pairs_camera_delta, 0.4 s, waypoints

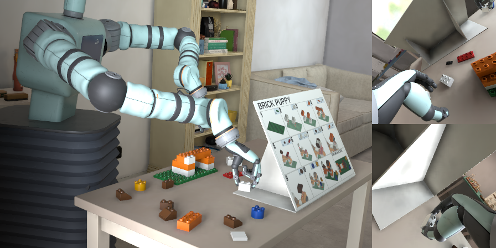R 156 154 1239, -4 98 20, 91 12 -39, 15, tips 13 19 104, 13 58 105, 6 37 55. L 85 23 1606, -5 98 22, -97 -10 23, 46, tips 12 -10 104, 17 -68 105, 3 -68 105. Base. Camera 467, 5 -98 -22

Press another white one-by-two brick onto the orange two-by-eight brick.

R: position x=-67 y=-50 z=+63 rotation rx=+1.1 ry=-20.6 rz=-3.9 grip=-14 thumb thumb_x=+1 thumb_y=+17 thumb_z=-4 index index_x=+2 index_y=-16 index_z=-5 middle middle_x=+0 middle_y=+1 middle_z=-2 | L: position x=+0 y=+0 z=+0 grip=-1 thumb thumb_x=+0 thumb_y=+0 thumb_z=+0 index index_x=+0 index_y=+0 index_z=+0 middle middle_x=+0 middle_y=+0 middle_z=+0 | base forward=+0 left=+0 turn_left=+0.0
